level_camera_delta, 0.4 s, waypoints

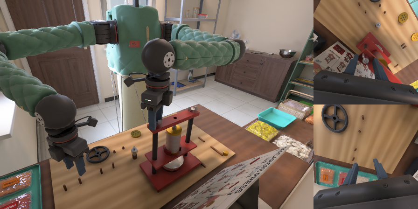R -245 424 339, 1 100 0, 90 0 -43, 43. L 6 298 419, 0 100 0, 41 0 91, 42. Base. Camera 571, 1 49 87, 100 -3 0

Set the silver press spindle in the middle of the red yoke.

R537502540 L521464500500497500500 B500500500
